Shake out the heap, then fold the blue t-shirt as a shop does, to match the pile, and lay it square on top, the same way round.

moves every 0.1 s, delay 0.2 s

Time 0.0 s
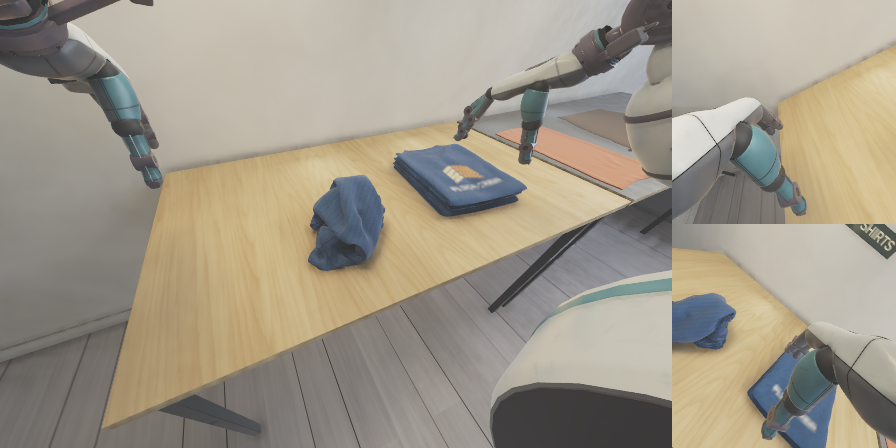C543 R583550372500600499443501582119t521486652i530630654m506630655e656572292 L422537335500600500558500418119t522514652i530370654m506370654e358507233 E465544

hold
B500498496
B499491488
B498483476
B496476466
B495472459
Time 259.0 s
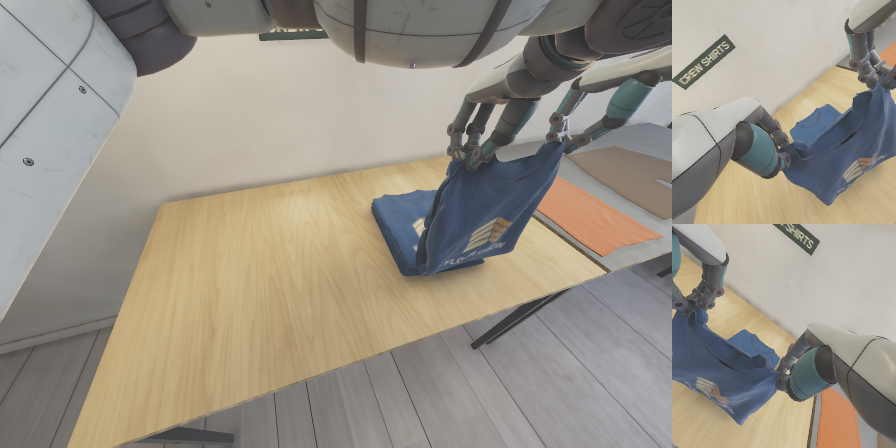C545 R610546358500600500462500592000t523552652i530572655m506566651e670532240 L557546345500600500515500401000t521449651i530430654m506430653e446493324 E495545

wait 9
R499504502 L499503503
R499507504 L499507506
R499509506 L498509507
R499509507 L498510507
R498510507 L498510507
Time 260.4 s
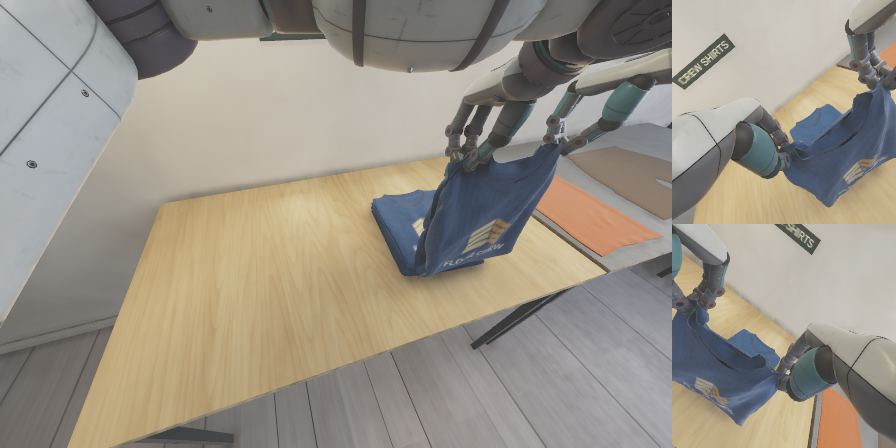C545 R610549359500600500462500592000t523552652i530572655m506566651e669532240 L557548347500600500515500401000t521449651i530430654m506430653e446494325 E495545

R498510507501500500500 L498510507
R498510507 L498511508
R498511508 L498512509
R498512509500500500500 L498513510
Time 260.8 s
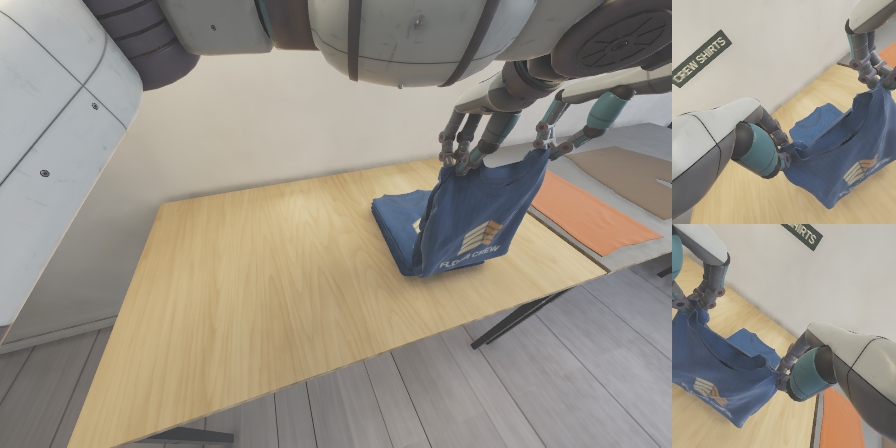C545 R609553362500600500461500592000t523552652i530572655m506566651e669531241 L556552350500600500515500401000t521449651i530430654m506430653e445497326 E495545

R498514511499500500500 L498514511499500500500
R497515512498500499500 L498515513498500499500e497507502
R496515513498500499500 L497515514498500499500e496507502
R496516515498500499500 L496516515498500499500
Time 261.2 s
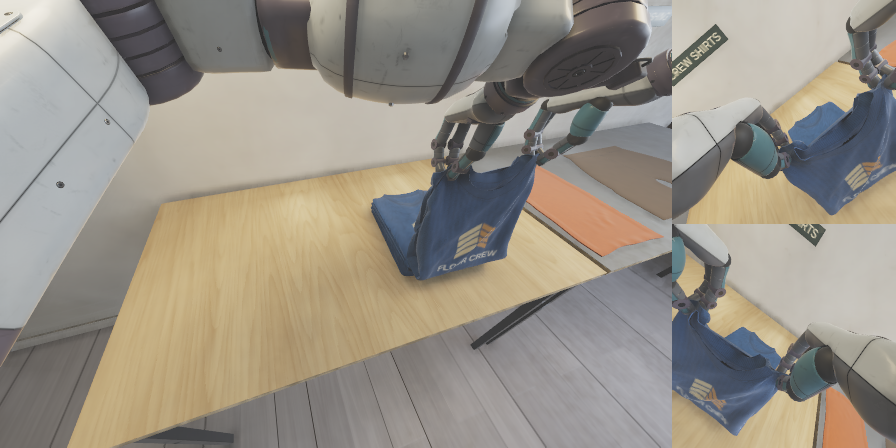C545 R608559367501600498461502592000t523552652i530572655m506566651e668530245 L555559355500600498515498401000t521449651i530430654m506430653e444501327 E495545

R496517516498500499500 L496517516498500500500
R496518517498500499500 L496519517497500500500
R496519518498500499500 L496519518497500499500
R495520519498500499500 L495521519497499499500
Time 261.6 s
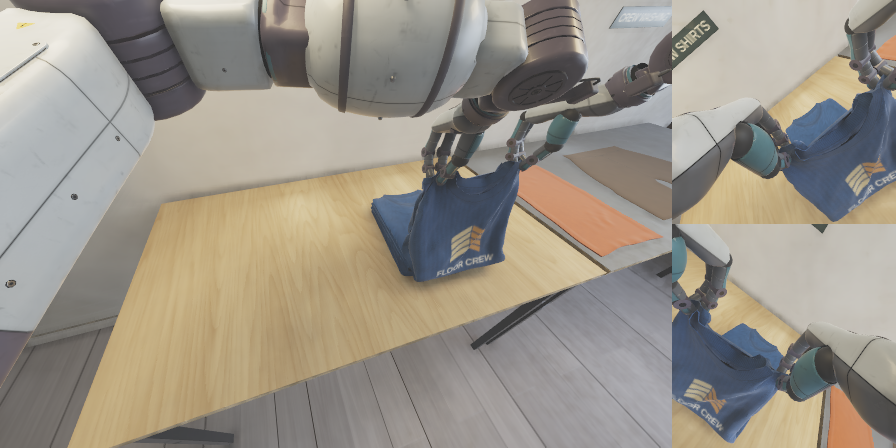C545 R607566373502600495462505592000t523552652i530572655m506566651e667529252 L554566361500600495515495401000t521449651i530430654m506430653e443507329 E495545

R495521521497500499500 L495520520497500499500
R495522522497500499500e492494523 L495521521497500499500e497513503
R495522522498500498500 L495522522498500499500
R495521522498500498500 L495523521497500499500
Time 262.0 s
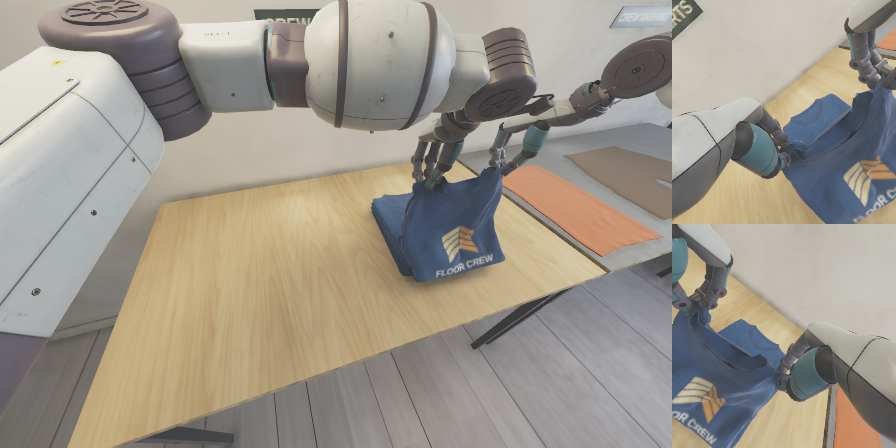C545 R605575381503600491462510592000t523552652i530572655m506566651e663527262 L552575370501599490515490402000t521449651i530430654m506430653e441514330 E495545

R494522522497500499500 L495522521497500499500
R494523522497500499500 L495522522497500499500
R495523522497500498500 L496523522497500499500e502515502
R495523522497500498500 L496523522497500499500e502512501
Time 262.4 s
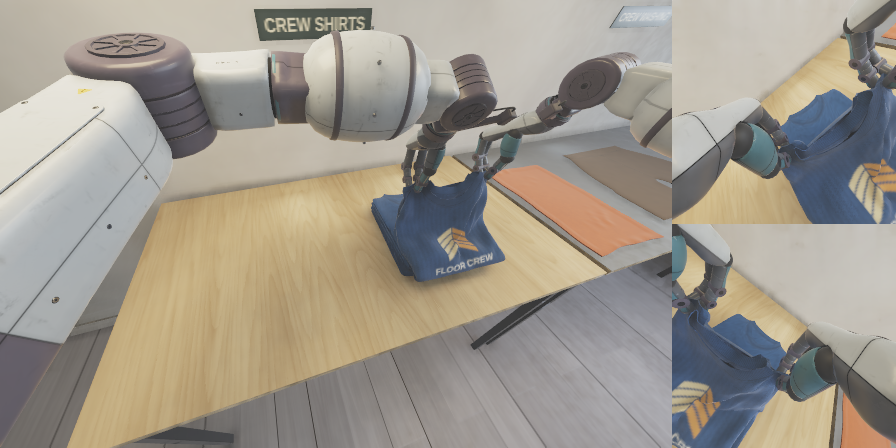C545 R602586392505599485462516591000t523552652i530572655m506566651e659526274 L550586380502599484515484402000t521449651i530430654m506430653e441521331 E495545

R495522522497500498500 L495522521496500499500e505515502
R495522521497500498500 L495521520496500499500e505516502
R495522520496500498500 L495523520496500499500
R495520519496500498500e483501525 L495520520497500499500
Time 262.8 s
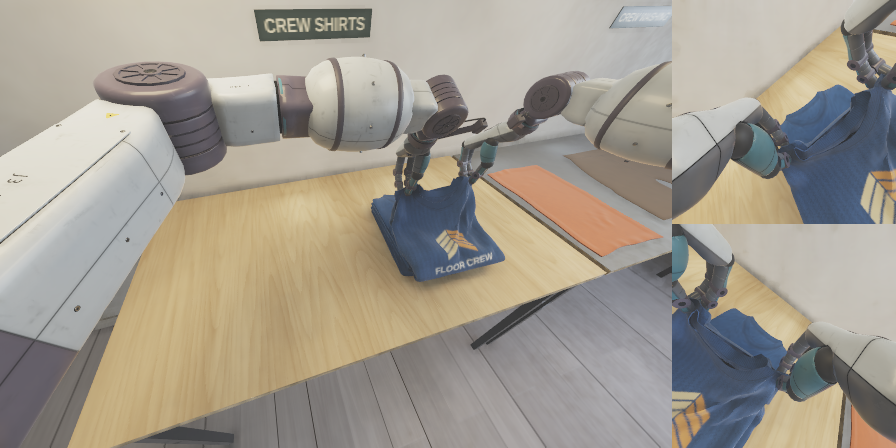C545 R601595400508598480462521590000t523552652i530572655m506566651e652526286 L548595388503598478514478404000t521449651i530430654m506430653e443528332 E495545

R495519519497500498500e482500525 L496520519497500499500
R496519518497500498500e483503522 L497518517496500499500
R496517517497500498500e483502520 L497516516497499500500
R497518515497500498500 L496518516497499500500e508519499
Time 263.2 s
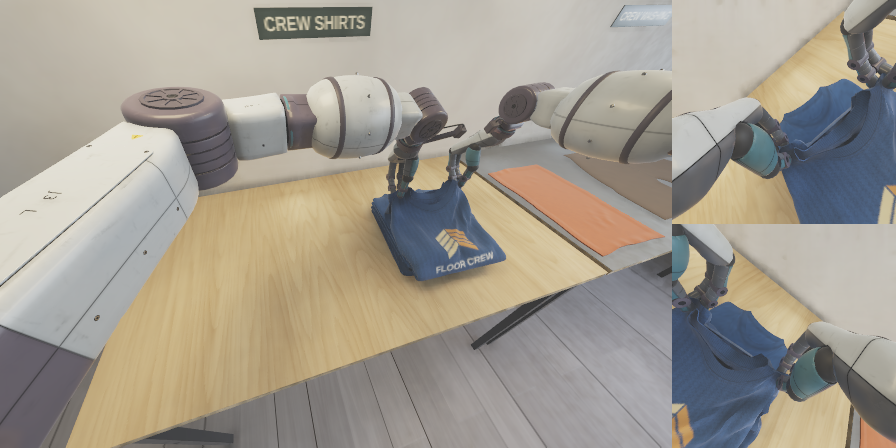C545 R599604409511596474463528588000t523552652i530572655m506566651e644527296 L546604397505596471514471405000t521449651i530430654m506430653e446534332 E495545

R496515515498500499500 L497515516497500499500e506524498
R496516514498500499500 L497516513497500499500e508521499
R497514513498500499500 L497514513498500500500
R497513511498500499500 L497512512499500500500
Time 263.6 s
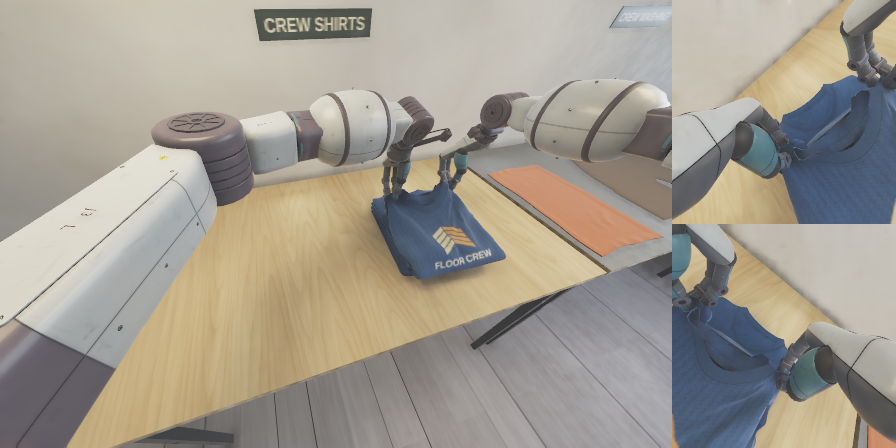C545 R597611415512594470464533587000t523552652i530572655m506566651e637529305 L545611403505594466514466407000t521449651i530430654m506430653e450543332 E495545

R497511511498500499500 L498512510498500500500
R498510511498500498500 L498510510
R498510509 L498510510499500499500
R498509508499500499500 L498510509498500499500
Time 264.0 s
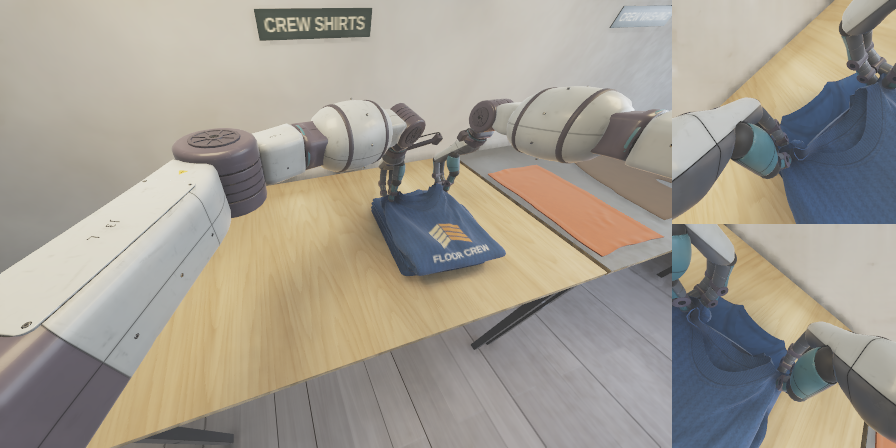C545 R596616420514593466464536586000t523552652i530572655m506566651e630532311 L544616408505593463514463408000t521449651i530430654m506430653e455546331 E495545

R498509508498500499500 L498509508
R498509508 L498508507499500500500
R498508508499500499500 L498507507499500500500
R499504505 L499504505
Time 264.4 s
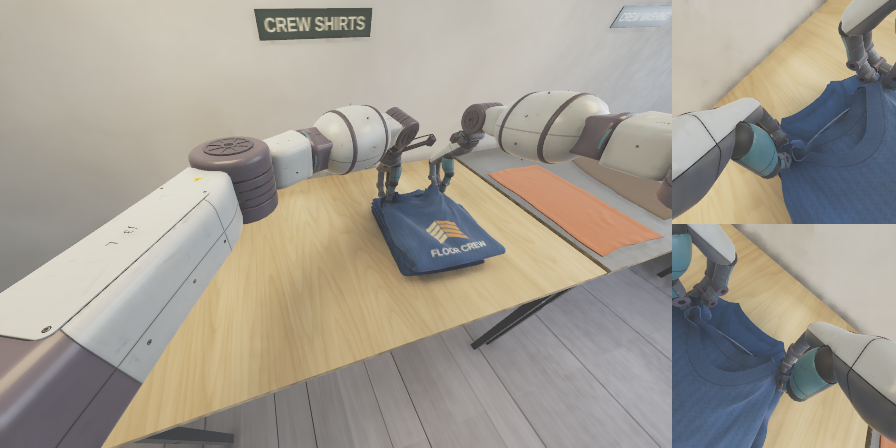C545 R595620424515592463465540585000t523552652i530572655m506566651e625535316 L543620412506592460513460409000t521449651i530430654m506430653e459549330 E495545

hold
hold
hold
L500501500
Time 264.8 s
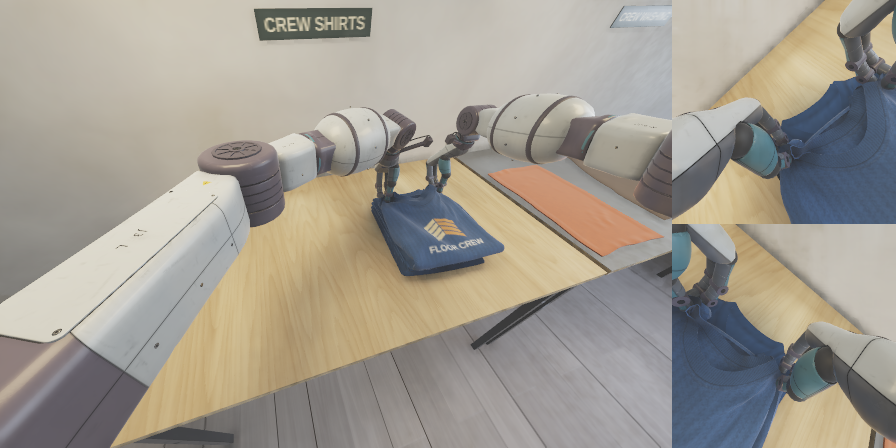C545 R595621425516592463465540585000t523552652i530572655m506566651e623535317 L542621413506591460513459410000t521449651i530429654m506430653e460550330 E495545

hold
hold
hold
hold
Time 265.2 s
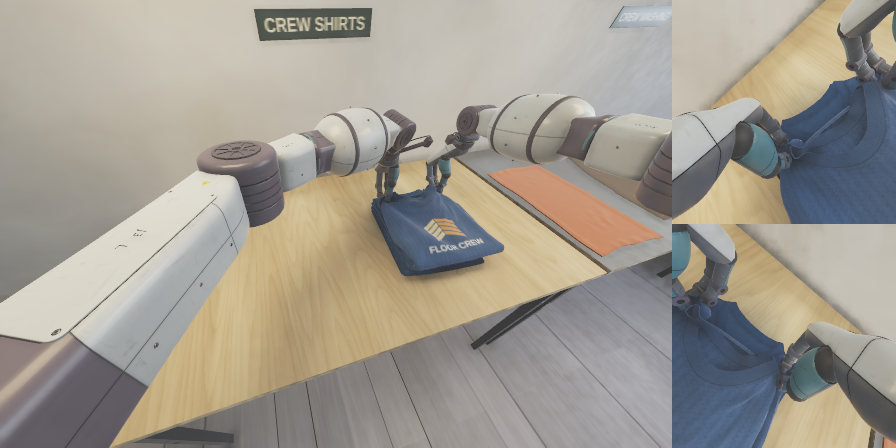C545 R595621425516592463465540585000t523552652i530572655m506566651e623535317 L542621413506591460513460410000t521449651i530429654m506430653e460550330 E495545

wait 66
R500500501 L500501501
R500500502 L499500502501500500500
R499500502501500501500 L499500503
R499499503502500501500 L498499503502500501500
R499499503502500501500 L498499503503500501500
